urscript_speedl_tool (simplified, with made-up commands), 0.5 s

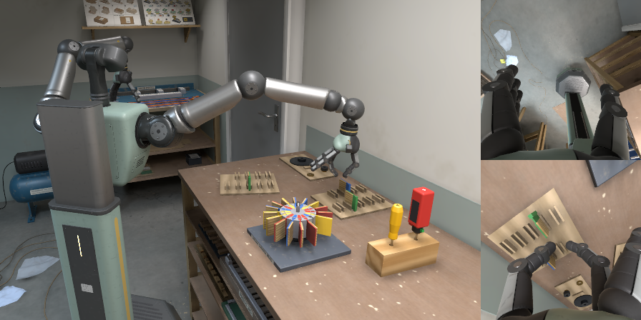R 357 537 1297, -10 99 -2, -99 -10 9, 15, tips 0 -17 145, 23 103 129, 0 16 146, -23 103 129. L -594 400 1976, 0 100 1, 97 0 -25, 126, tips 0 76 145, 23 -74 147, 0 -74 147, -23 -74 147. Base. Camera 678, 0 35 94, 100 1 0

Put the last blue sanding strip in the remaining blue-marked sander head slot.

right: speedl(in_tool([-0.195, -0.066, 0.045, 0.07, 0.07, -0.84]), a=5)
right: rq_move(224)
right: set_thumb([0.000, 0.000, 0.000])
right: set_index([0.000, 0.000, 0.000])
right: set_middle([0.000, 0.000, 0.000])
right: set_ring([0.000, 0.000, 0.000])
left: speedl(in_tool([0.000, 0.000, -0.001, 0.00, 0.00, 0.00]), a=5)
left: rq_move(0)
left: set_thumb([0.000, 0.000, 0.000])
left: set_index([0.000, 0.000, 0.000])
left: set_middle([0.000, 0.000, 0.000])
left: set_ring([0.000, 0.000, 0.000])
set_base([0.000, 0.000, 0.000])
